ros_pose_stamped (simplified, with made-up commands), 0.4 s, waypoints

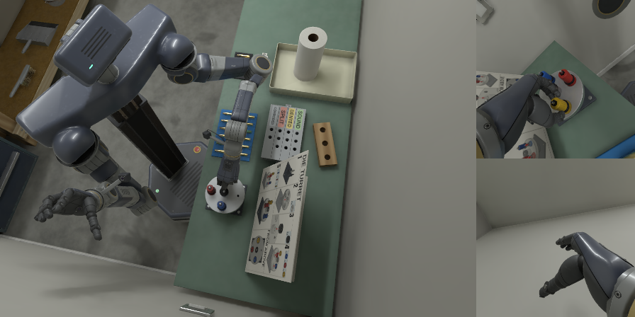R 350 -303 617, 82 -26 50, -52 -1 85, 96, tips 15 -12 123, 21 106 124, 4 106 125, -13 107 122, -28 104 102. L 390 59 110, 0 1 -100, -39 92 1, 31, tips 15 -24 124, 24 -70 125, 6 -71 125, -10 -41 63, -22 -39 57. Base. Camera 700 -117 1271, -26 21 -94, 75 66 -6
right_pose: {position: {x: 0.3499, y: -0.3030, z: 0.6168}, orientation: {x: 0.424, y: 0.261, z: 0.570, w: 0.654}}
right_gripper: {position: 0.0960}
right_thumb: {thumb_x: 0.0149, thumb_y: -0.0121, thumb_z: 0.1231}
right_index: {index_x: 0.0211, index_y: 0.1057, index_z: 0.1242}
right_middle: {middle_x: 0.0040, middle_y: 0.1063, middle_z: 0.1253}
right_ring: {ring_x: -0.0125, ring_y: 0.1067, ring_z: 0.1216}
right_little: {little_x: -0.0281, little_y: 0.1044, little_z: 0.1022}
left_pose: {position: {x: 0.3903, y: 0.0586, z: 0.1095}, orientation: {x: 0.199, y: -0.980, z: -0.004, w: 0.001}}
left_gripper: {position: 0.0313}
left_thumb: {thumb_x: 0.0150, thumb_y: -0.0238, thumb_z: 0.1244}
left_index: {index_x: 0.0237, index_y: -0.0698, index_z: 0.1249}
left_middle: {middle_x: 0.0061, middle_y: -0.0705, middle_z: 0.1252}
left_ring: {ring_x: -0.0101, ring_y: -0.0408, ring_z: 0.0626}
left_little: {little_x: -0.0219, little_y: -0.0393, little_z: 0.0570}
base: {forward: 0.0000, left: 0.0000, turn_left: 0.000}

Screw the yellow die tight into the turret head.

right_pose: {position: {x: 0.3505, y: -0.3035, z: 0.6166}, orientation: {x: 0.424, y: 0.261, z: 0.570, w: 0.653}}
right_thumb: {thumb_x: 0.0149, thumb_y: -0.0120, thumb_z: 0.1231}
right_ring: {ring_x: -0.0126, ring_y: 0.1067, ring_z: 0.1216}
left_pose: {position: {x: 0.3910, y: 0.0585, z: 0.1104}, orientation: {x: 0.569, y: -0.822, z: -0.001, w: 0.001}}
left_gripper: {position: 0.0315}
left_thumb: {thumb_x: 0.0152, thumb_y: -0.0244, thumb_z: 0.1246}
left_index: {index_x: 0.0237, index_y: -0.0696, index_z: 0.1245}
left_middle: {middle_x: 0.0060, middle_y: -0.0706, middle_z: 0.1252}
left_ring: {ring_x: -0.0099, ring_y: -0.0399, ring_z: 0.0658}
left_little: {little_x: -0.0217, little_y: -0.0393, little_z: 0.0574}
base: {forward: 0.0002, left: -0.0002, turn_left: -0.001}
